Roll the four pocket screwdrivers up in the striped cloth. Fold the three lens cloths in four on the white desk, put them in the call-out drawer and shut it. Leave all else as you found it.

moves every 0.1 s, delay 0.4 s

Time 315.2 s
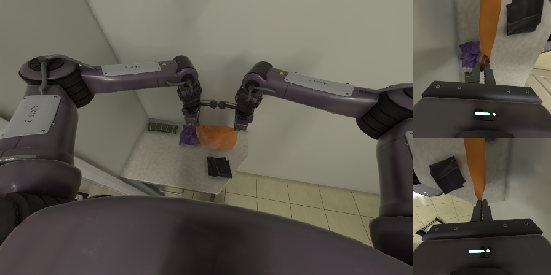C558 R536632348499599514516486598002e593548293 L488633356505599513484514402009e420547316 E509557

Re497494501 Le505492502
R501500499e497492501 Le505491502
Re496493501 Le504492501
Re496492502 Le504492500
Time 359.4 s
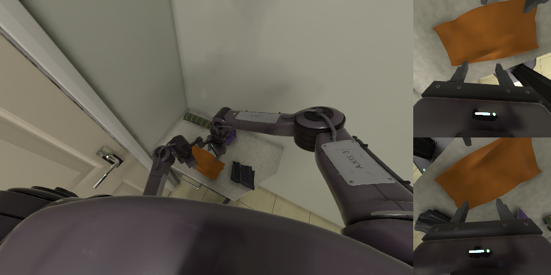C558 R509675333489599493450500587064e568567300 L480675323511599508555500417064e450622236 E509557

R488504504500486500500 L507504496501489499500
R489504505500486500500 L507504496501488499500
R489504505500486500500 L508505496501488499500
R489504504500486500500 L508504496501489499500
R490504504500487500500 L508504496501489499500
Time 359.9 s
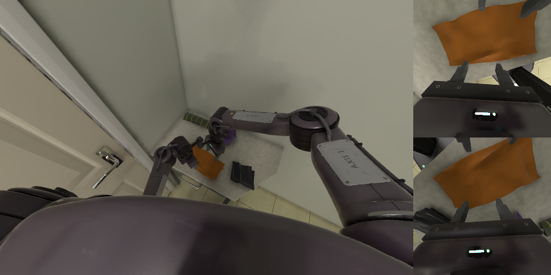C558 R507676334489599492442500582064e564568300 L481676323511599509562500421064e447622235 E509557

R491503504501488500500 L507504496501489499500
R494501502501492500500 L504502497
R498500499 L502500498500498500500
hold
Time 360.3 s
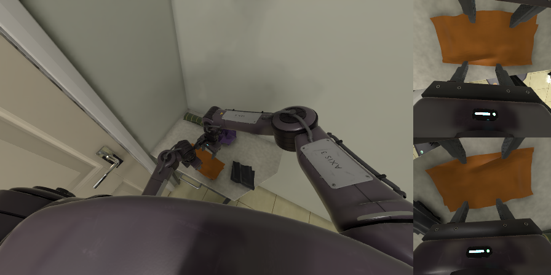C558 R502678337491599490426500567064e554568300 L485678322511599512575500433064e441622235 E509557

hold
hold
hold
R500504499 L501504501501500500500
